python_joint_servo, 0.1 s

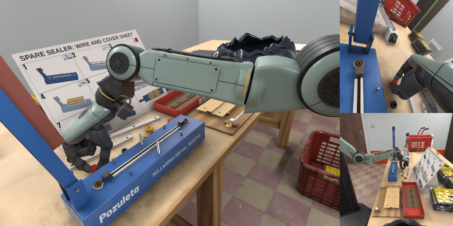R joints -85 35 63 18 -66 -30, 67 711 18, 0 0 -100, -38 93 0, 1, tips 20 43 146, 21 74 148, 8 52 85, -13 49 76. Torso joints 632. Base. Camera -239 406 352, 83 28 -48, 27 -96 -9
arm.servo_j([-1.484, 0.612, 1.105, 0.307, -1.148, -0.517])
arm.gripper.move(0.001)
arm.move_thumb(0.020, 0.043, 0.146)
arm.move_index(0.021, 0.074, 0.148)
arm.move_middle(0.008, 0.052, 0.085)
arm.move_ring(-0.013, 0.049, 0.076)
torso.move(0.632)
base.move(0.000, 0.000, 0.000)

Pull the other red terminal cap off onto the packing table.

arm.servo_j([-1.485, 0.617, 1.163, 0.300, -1.206, -0.497])
arm.gripper.move(0.000)
arm.move_thumb(0.022, 0.064, 0.138)
arm.move_index(0.025, 0.054, 0.141)
arm.move_middle(0.008, 0.052, 0.081)
arm.move_ring(-0.013, 0.049, 0.073)
